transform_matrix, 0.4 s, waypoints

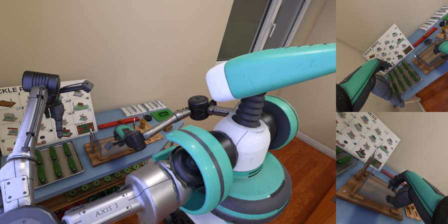R 485 146 100, 38 -6 -92, 91 -16 39, 18, tips 15 30 125, 24 63 125, 6 63 126, -10 41 65, -22 40 58. L 450 386 307, 0 1 -100, -99 17 0, 96, tips 15 12 123, 21 -106 124, 4 -106 125, -13 -107 122, -28 -104 102. Base. Camera -139 474 718, 61 -60 -52, -63 -76 15
right matrix: 0.171 0.908 0.383 0.485 0.985 -0.159 -0.062 0.146 0.004 0.388 -0.921 0.100; gripper: 0.018; thumb: 0.015 0.030 0.125; index: 0.024 0.063 0.125; middle: 0.006 0.063 0.126; ring: -0.010 0.041 0.065; little: -0.022 0.040 0.058
left matrix: -0.167 -0.986 0.001 0.450 -0.986 0.167 0.005 0.386 -0.005 0.000 -1.000 0.307; gripper: 0.096; thumb: 0.015 0.012 0.123; index: 0.021 -0.106 0.124; middle: 0.004 -0.106 0.125; ring: -0.013 -0.107 0.122; little: -0.028 -0.104 0.102
base: 0.000 0.000 0.000

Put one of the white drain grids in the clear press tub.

right matrix: 0.099 0.946 0.308 0.478 0.995 -0.093 -0.034 0.085 -0.004 0.310 -0.951 0.147; middle: 0.006 0.064 0.125; ring: -0.010 0.040 0.066; little: -0.021 0.039 0.060
left matrix: -0.166 -0.986 -0.002 0.449 -0.986 0.166 -0.001 0.386 0.002 0.001 -1.000 0.306
